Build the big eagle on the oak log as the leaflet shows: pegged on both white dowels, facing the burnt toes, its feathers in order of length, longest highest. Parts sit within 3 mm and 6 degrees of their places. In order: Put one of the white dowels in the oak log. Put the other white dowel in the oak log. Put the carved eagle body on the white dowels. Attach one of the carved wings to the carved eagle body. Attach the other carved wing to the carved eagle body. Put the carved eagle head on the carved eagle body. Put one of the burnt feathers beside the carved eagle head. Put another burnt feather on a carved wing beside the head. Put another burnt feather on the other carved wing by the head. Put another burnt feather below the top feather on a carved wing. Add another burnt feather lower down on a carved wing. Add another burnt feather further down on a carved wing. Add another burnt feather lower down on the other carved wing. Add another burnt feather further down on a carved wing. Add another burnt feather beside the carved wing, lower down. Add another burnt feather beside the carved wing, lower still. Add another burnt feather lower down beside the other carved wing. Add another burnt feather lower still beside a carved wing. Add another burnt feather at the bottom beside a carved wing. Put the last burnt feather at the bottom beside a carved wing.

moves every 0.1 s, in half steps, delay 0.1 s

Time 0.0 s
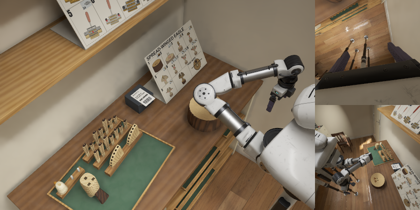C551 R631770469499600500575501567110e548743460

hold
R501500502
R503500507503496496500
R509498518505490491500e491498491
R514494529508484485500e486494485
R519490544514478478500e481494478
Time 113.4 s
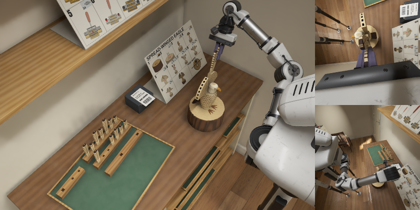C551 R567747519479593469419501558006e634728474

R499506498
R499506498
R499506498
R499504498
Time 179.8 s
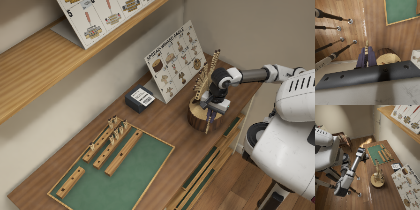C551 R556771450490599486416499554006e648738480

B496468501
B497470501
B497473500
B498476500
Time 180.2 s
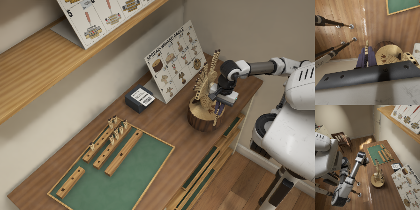C551 R565771459490599486416499554006e657738489

B498479500
B498483500
R500500500 B498486500
B499490500
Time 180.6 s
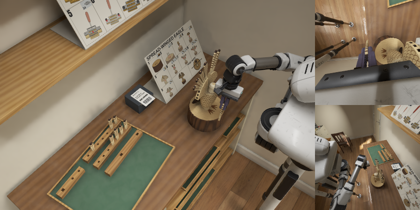C551 R572771466490599486416499554006e662738494

B500493500
hold
hold
hold
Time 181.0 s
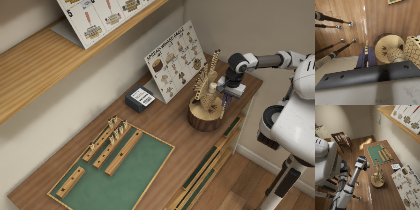C551 R573771467490599486416499554006e663738496

hold
hold
R503488512498500501500
R506472526495500503500
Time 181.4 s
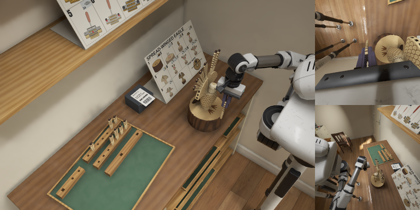C551 R573771467490599486416499554006e663738495

R509452547491500504500
R514436562488502503500e521482479
R517418578485502505500e516470477
R519408591483502506500e508462479
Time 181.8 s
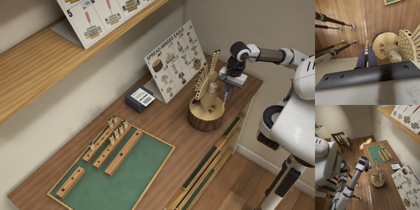C551 R575760478487597479416501555006e667736492

R519414606482500509500e497468488
R516426618484502508500
R510450628486502509500e470488516
R505472635489502510500e464482517
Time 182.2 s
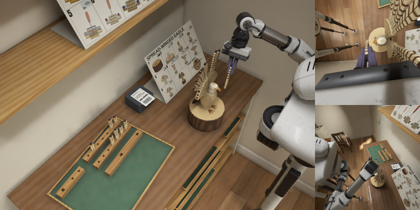C551 R579742505480592466417503556006e663731493

R497490630491502509500
R487498617491504509500
R469502588489502510500
R455502559488502512500
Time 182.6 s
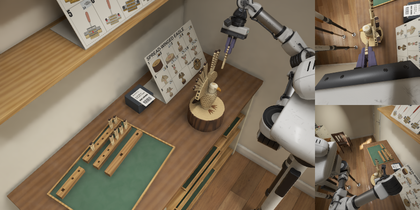C551 R577741528473587459418502557006e652731499

R455510526491502509500
R464518504494502505500
R477520493
R488516493
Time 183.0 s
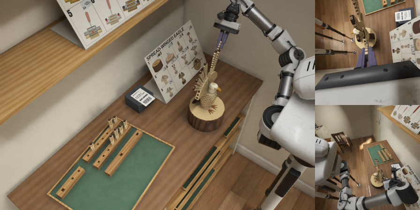C551 R570743531469584455418501558006e647734503

R496510495
hold
hold
hold
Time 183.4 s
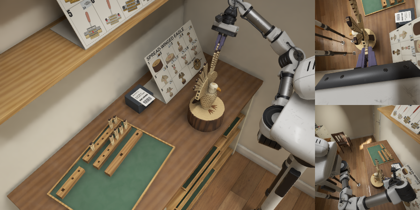C551 R569745531469584455418501558006e648735503

R507506488
R514510478499502503500
R517510476
R514506482e524494486
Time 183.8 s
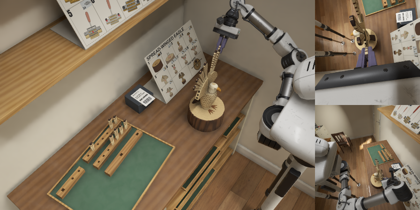C551 R571746527468583455419500558006e653736501

R506502490
hold
hold
hold
R499502498
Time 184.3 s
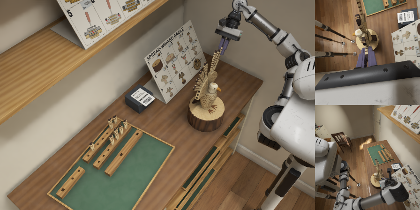C551 R572747526468583455419500558006e654735500

R499504498
R499506498
R496506497
R496506497
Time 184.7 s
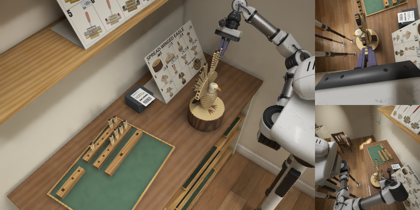C551 R572748525468583455419500558006e655736500

R498504496
R499504498
R499504498
R496506497
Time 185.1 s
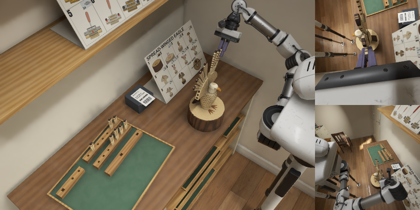C551 R571749525468583455419500558006e655736500

R496508497
R498508496
R498508496
R497508495
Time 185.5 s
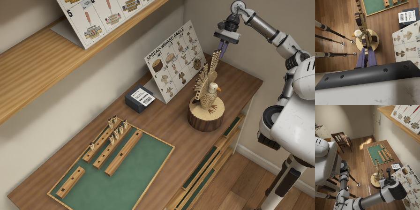C551 R570750524468583455419500558006e655737500

R496508497
R496506497
R498506496
R498506496
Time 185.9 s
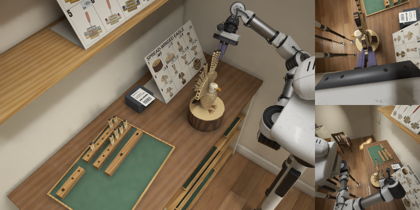C551 R570752523468583455419500558006e656737500

R499506498
R500500500
hold
hold
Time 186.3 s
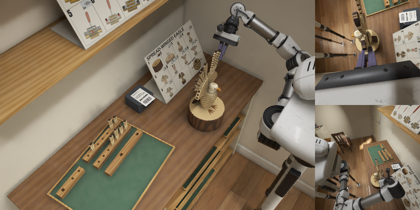C551 R570752523468583455419500558006e656738500

hold
hold
hold
R500500500500500500522
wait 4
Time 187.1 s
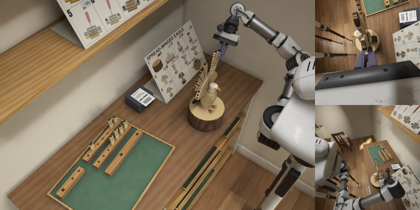C551 R570752523468583455419500558028e656737500

hold
R501498502
R503488507
R508474512
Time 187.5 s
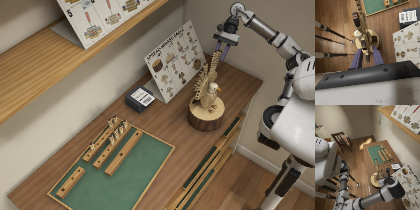C551 R571750524468583455419500558028e656737500

R512458516
R510442513
R500424500499500498500
R483416479
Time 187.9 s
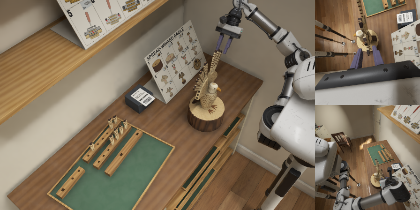C551 R572737526468583455419501558028e652731499

R462422454501500497500
R445436431e468464498
R426456409501500497500e464486508
R409476397e462488509
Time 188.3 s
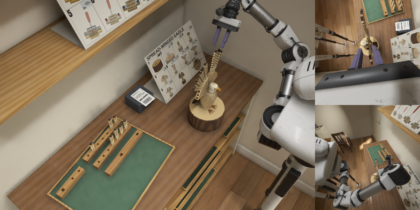C551 R561725513469584456419501559028e645723499

R401496394502500499500e460480504
R397510396504500498500e452486507
R398524402504500500500e441504519
R402532411503500501500e437510521
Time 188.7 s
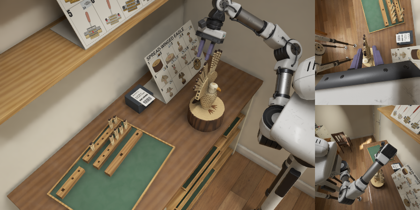C551 R538727489471586458419501558028e634721501

R417534429503500501500e436520524
R435528442e444518518
R451522457e458508509
R464518471500500500500e472498502
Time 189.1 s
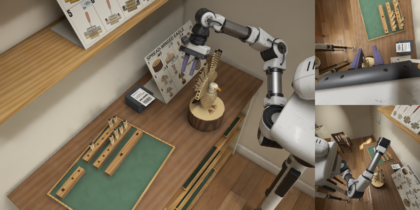C551 R526732478471586459419500558028e623723504

R475510481e482496500
R486506489e489498501
R493504494e496500500
Re498500501
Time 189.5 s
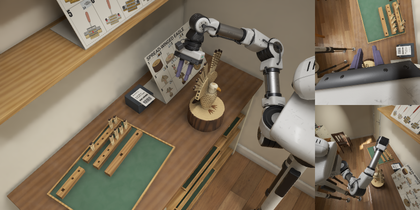C551 R522734475471586459419500558028e620723504

hold
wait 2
B499504500
B498510500
R499500498502500499500 B496517500
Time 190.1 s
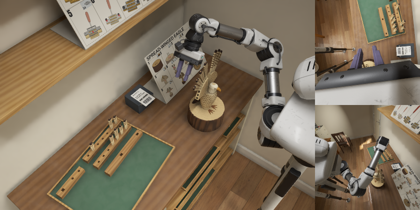C551 R522734475471586458419500558028e620723503

B494523500
B493529501
B492534501
B491537501
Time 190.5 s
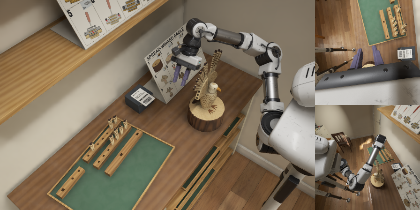C551 R516734463471587459418500558028e614723492

B491540500
B491542500
B490543500
B490542501
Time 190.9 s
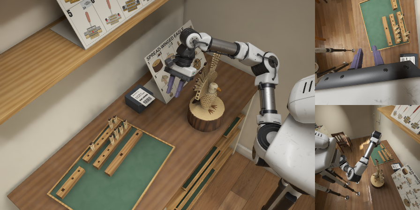C551 R510734449471587459418500558028e607723476

B490541501
B491539501
B491536500
B492532500
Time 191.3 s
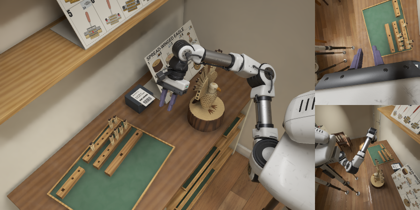C551 R502734433471587459418500558028e599723461

B493527500
B495522500
B497516500
B498509500
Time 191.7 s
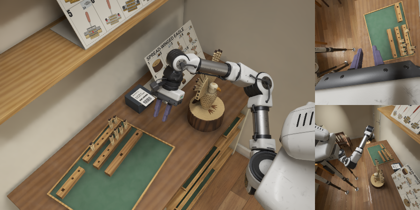C551 R498734423471587459418500558028e595723452

hold
hold
hold
hold
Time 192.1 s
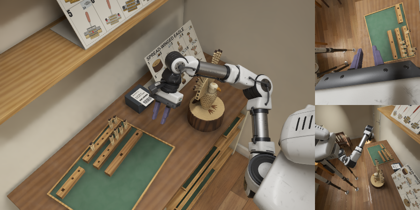C551 R497734422471587459418500558028e595723451

hold
hold
hold
R491512509502500499500
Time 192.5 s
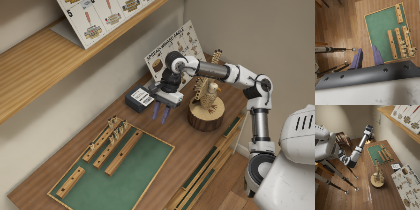C551 R497734422471587459418500558028e595723451

R480526518505500497500e474520510
R464544531508500494500e454532515
R451560541512498492500e446526512
R436576551515498490500e438516505
